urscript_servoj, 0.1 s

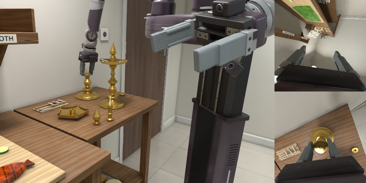R joints 52 58 29 77 -51 3 -117, 335 -554 143, 11 -22 -97, -90 -43 -1, 48. L joints 84 24 46 120 -73 -75 -3, 293 428 376, 94 13 -31, -18 98 -13, 94. Torso joints 928. Base. Camera 447 713 403, -31 -91 -28, -95 30 5
servoj([0.9030, 1.0068, 0.5068, 1.3478, -0.8824, 0.0579, -2.0374]) # right
rq_move(126) # right
servoj([1.4645, 0.4130, 0.8090, 2.0953, -1.2766, -1.3043, -0.0443]) # left
rq_move(0) # left
set_torso([0.928])
set_base([0.000, 0.000, 0.0000])

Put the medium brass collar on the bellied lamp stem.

servoj([0.9023, 1.0086, 0.5280, 1.3248, -0.8887, 0.0576, -2.0305]) # right
rq_move(153) # right
